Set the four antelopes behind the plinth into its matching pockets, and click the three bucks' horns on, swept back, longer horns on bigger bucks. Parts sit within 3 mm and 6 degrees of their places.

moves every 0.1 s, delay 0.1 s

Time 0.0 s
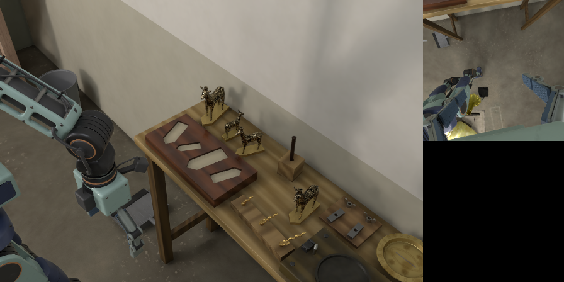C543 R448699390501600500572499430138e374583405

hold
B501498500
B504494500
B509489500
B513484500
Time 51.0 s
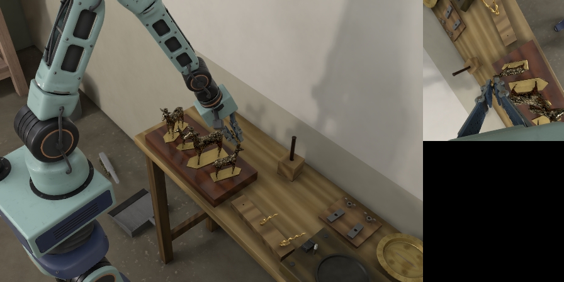C543 R517722490539590517416543466008e447585459

R500505500
R500501499
R500494498
R501488496
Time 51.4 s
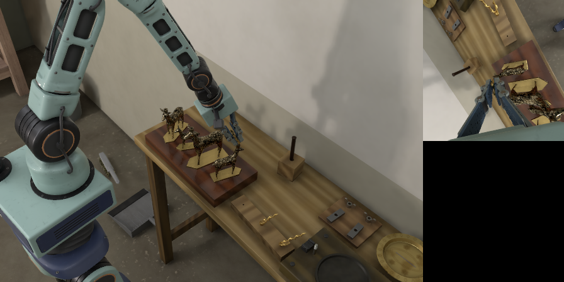C543 R518722489538591516416542466008e446585459

R501487496
R501492496
R502496497
hold
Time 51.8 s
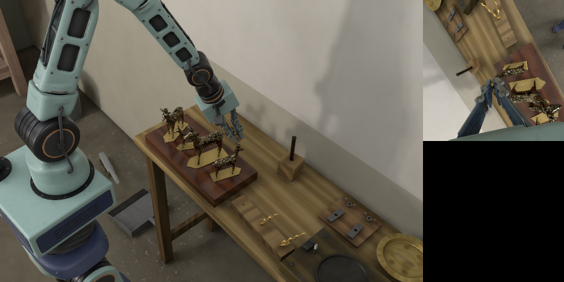C543 R518718488538591516416541466008e443583457

hold
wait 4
R499502502
R498504504
R499508505
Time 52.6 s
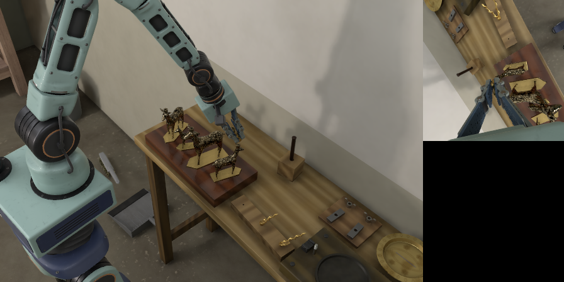C543 R518718489538591516416541466008e443583458

R499510504
R500510502
R499510500
R500508500
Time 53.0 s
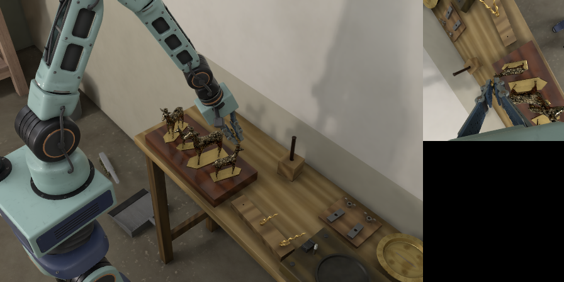C543 R518722490538591516416541466008e447585460

R500506500
hold
hold
R500505500
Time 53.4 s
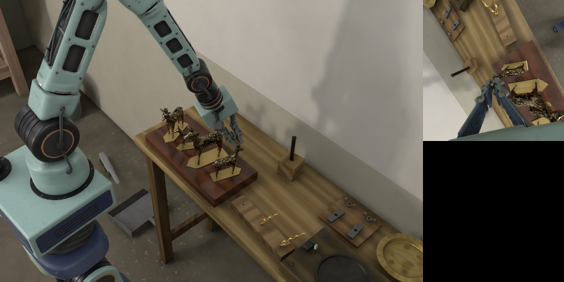C543 R518724490539591516416542466008e447586460

R500508500
R499513500
R499517500
R499519500
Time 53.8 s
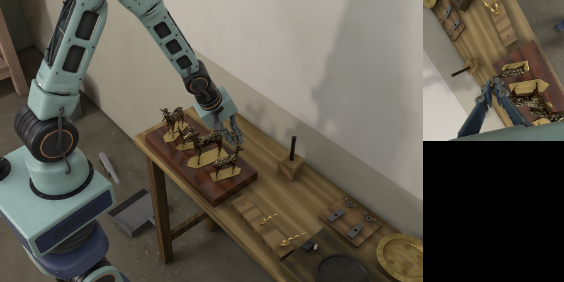C543 R518724490541590517417544467008e449586459

R499521500
R499521500
hold
hold
R499516500
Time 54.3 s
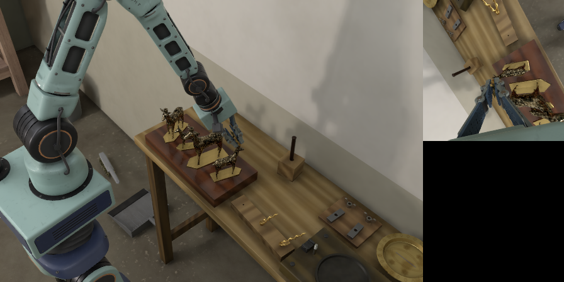C543 R518724490541590517417545467008e449586459

R499512500
R499507500
R499503500498500502516
R499502500
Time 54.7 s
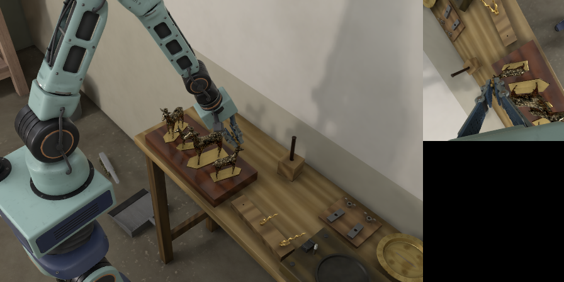C543 R518724490539591516416542466009e448586460

hold
hold
R500499500
R500497499
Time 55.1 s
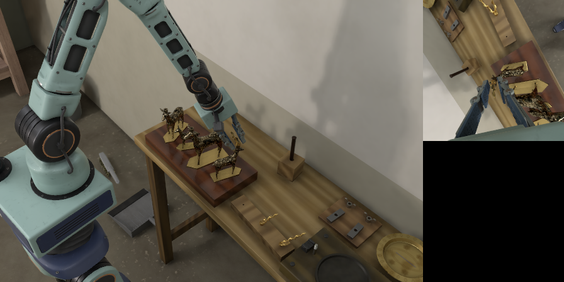C543 R517725489539591515416542466024e448586461

R500495497500501501506
R501494490499505503500
R504495482498509506500
R508497473498514509500
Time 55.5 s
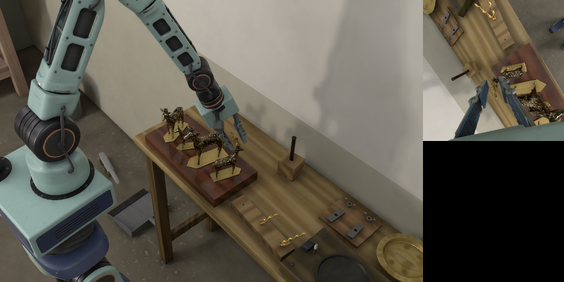C543 R518722485535593511412537471030e445585461

R513500463497520512500e510506503
R517505456498524515500e522512502
R520509452499527518500e534519501
R521512453501529519500e541525497
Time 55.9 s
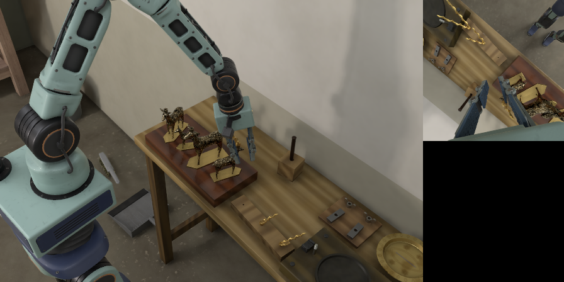C543 R525724467516599500401516504030e454590461

R521513452502530519500
R520515453505531518500
R519516456508530518500
R518516462509529516500
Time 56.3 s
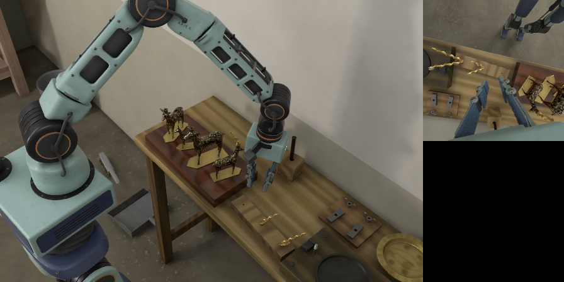C543 R534730447487599507413486548030e476605454

R517517468510527514500
R514516475510523511500
R511514482509519508500
R508509490506513504500
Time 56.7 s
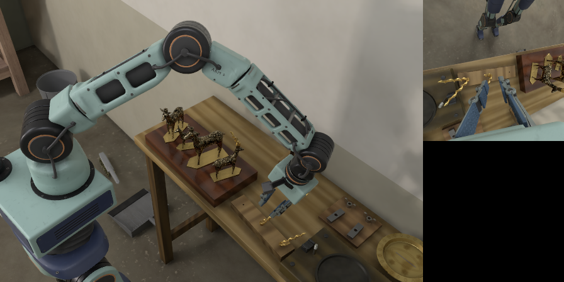C543 R540737435476593528440463571030e490621440

R505506496503507502500
R502504499502504501500
hold
R500500499
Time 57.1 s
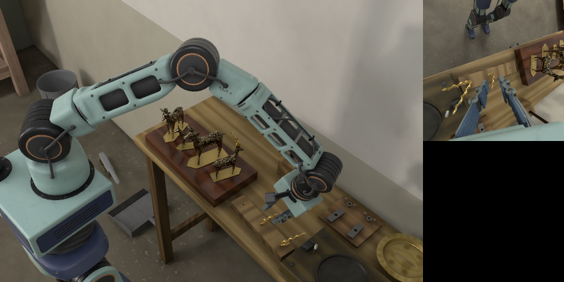C543 R541739434476591533446459574030e492624436

hold
hold
R499504501
R498508503
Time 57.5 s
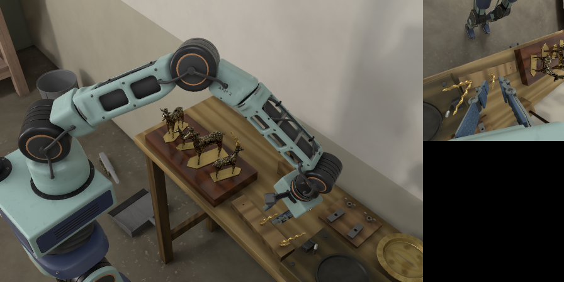C543 R541740434476591533446459574030e492624436

R497514505
R495519506
R494523508499501500500
R494524508
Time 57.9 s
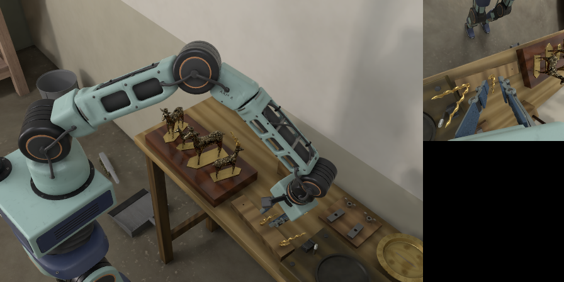C543 R539747436476591532447460574030e493627438

R494521508
R495518506500500500490
R497513505
R498508503
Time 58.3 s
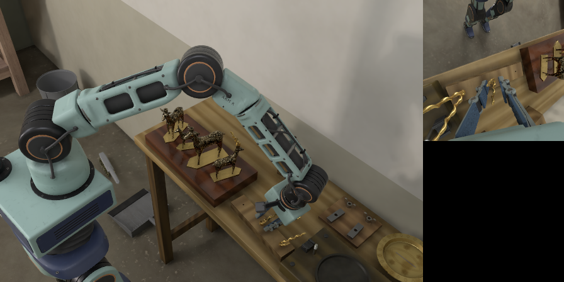C543 R537755439476592532447460574021e494631439

R499504501
hold
hold
R500500500500500500480
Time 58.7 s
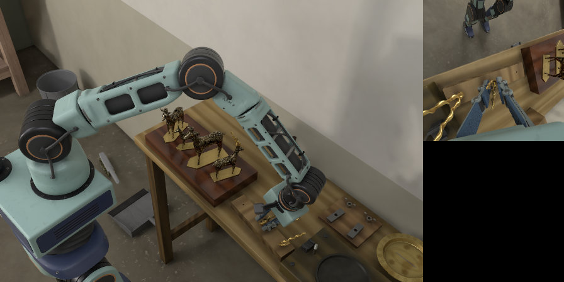C543 R537756439476592532447460574020e494631439

hold
hold
hold
hold
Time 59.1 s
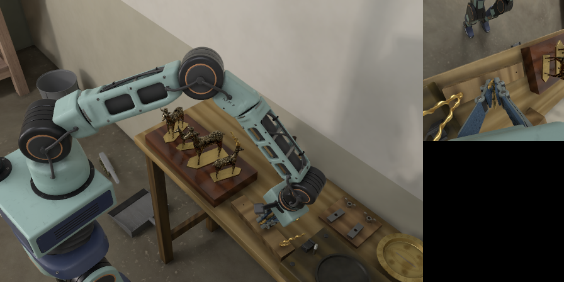C543 R537756439476592532447460574008e494631439

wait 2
R500497500
R500493500
R500491500
R500492500
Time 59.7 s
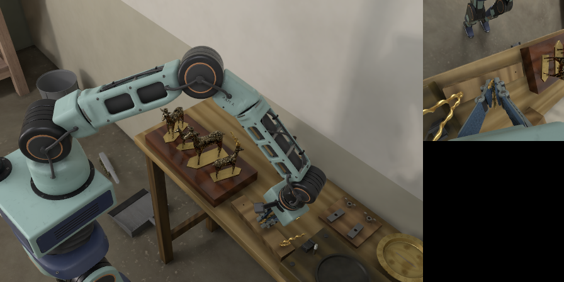C543 R537754439476592532447460574008e494629439

R500495500
hold
hold
R499498501500499500500
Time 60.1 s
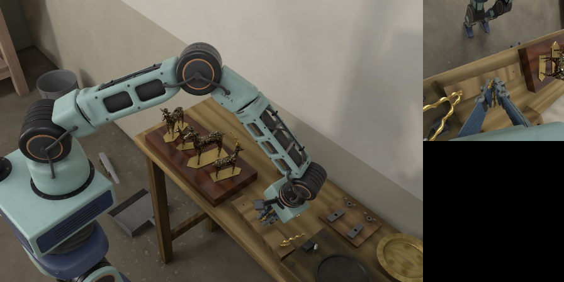C543 R537753439476592532447460574008e493629440

R497494503500497500500
R493489507500494500500
R487485512500490500500
R481479518500483500500
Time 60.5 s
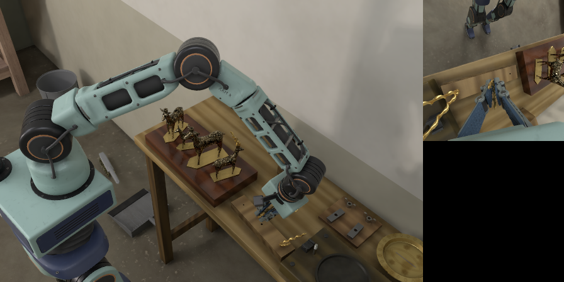C543 R534748442474592530440460569008e491624442

R475475524500478500500
R469472530500474500500
R465470533500470501500
R464469534500469501500
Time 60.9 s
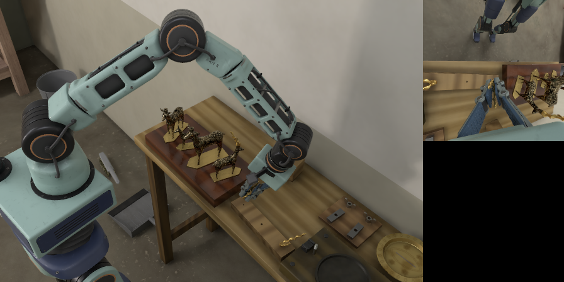C543 R519735457464592516416461536008e482612452

R464470535500469501500
R464471534500469501500
R464470535500469501500
R465472535499472501500
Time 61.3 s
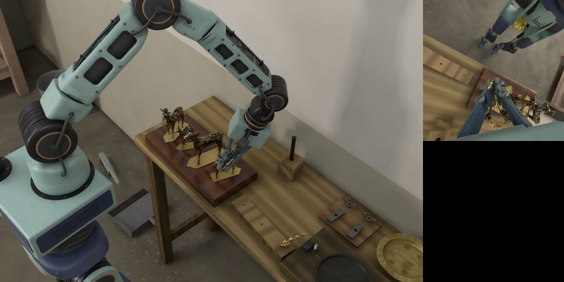C543 R505723470461592500408461500008e467600462

R466474536500474501500
R466476540500476500500
R467479541500479500500
R467485543500480501500
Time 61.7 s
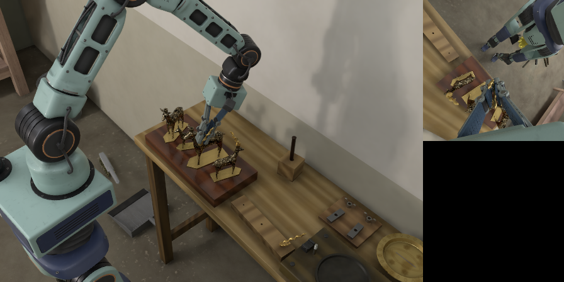C543 R489712489464592484415461464008e454593468

R469490545500480501500
R470496548500479500500
R472500548501477500500
R474503547501476501500
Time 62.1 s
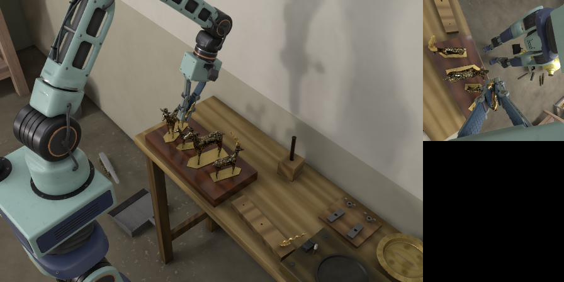C543 R477711508471592474430461441008e446594477

R476505545500477501500e493512523
R480505538500480500500e493511520
R483504531501483500500e492510516
R489502520501489500500
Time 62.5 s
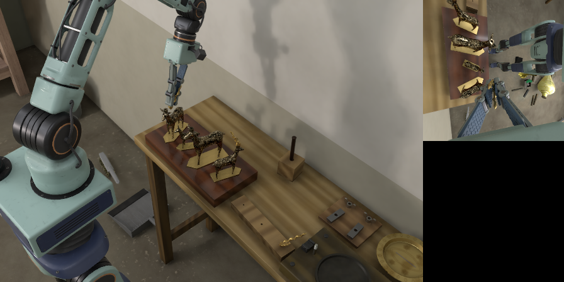C543 R467713526480592466453461421008e442599487

R494501512501494500500
R498501505
R499500502500499500500
hold
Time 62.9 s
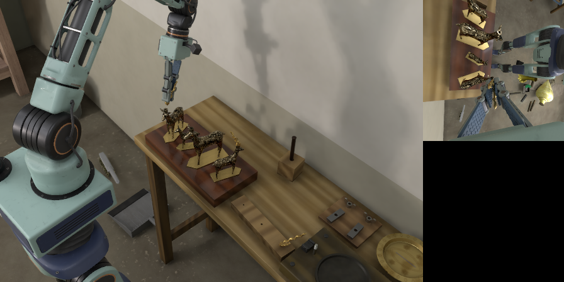C543 R466713528482592465456461419008e441601488

R500500500
hold
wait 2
R499502500
R497504501
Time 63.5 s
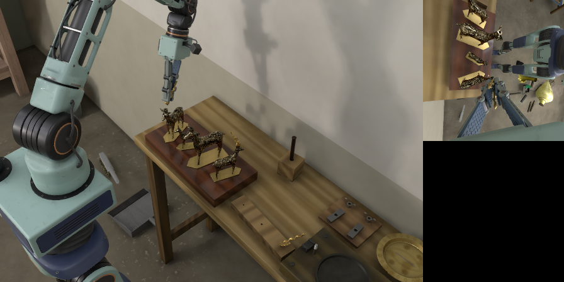C543 R466713528482592465456461419008e441601489

R496507502
R496510502
R498511501
R500510500
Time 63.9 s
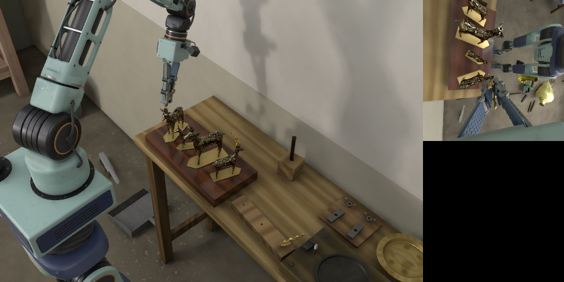C543 R465717529482592465456461419008e441602490

R500508500
R500505500
R500502500
hold
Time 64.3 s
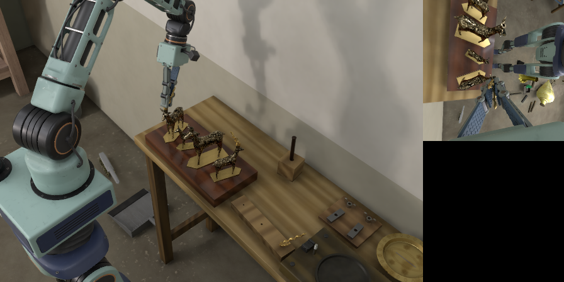C543 R465719529482592465456461419008e442603491

hold
R500505500
R500507500501500500500
R500511500
R500515500
